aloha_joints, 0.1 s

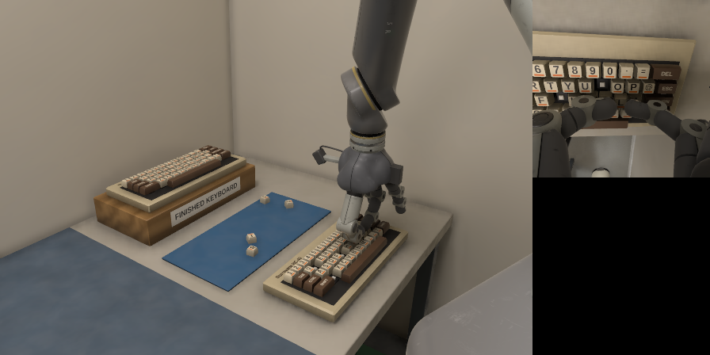R joints 3 36 -19 117 9 31 30, 515 -174 43, 3 -7 -100, 33 -94 8, 8, tips 0 -18 158, 30 112 166, 0 14 160, -30 112 166. Torso joints 812. Camera -16 405 497, 76 -51 -41, -56 -83 0
[0.052, 0.623, -0.327, 2.045, 0.150, 0.541, 0.526, 0.05, 0.000, -0.018, 0.158, 0.030, 0.112, 0.166, 0.000, 0.014, 0.160, -0.030, 0.112, 0.166, 0.812]

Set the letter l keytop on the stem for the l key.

[0.054, 0.627, -0.324, 2.043, 0.153, 0.538, 0.525, 0.00, 0.000, -0.015, 0.157, 0.030, 0.112, 0.166, 0.000, 0.011, 0.159, -0.030, 0.111, 0.167, 0.812]
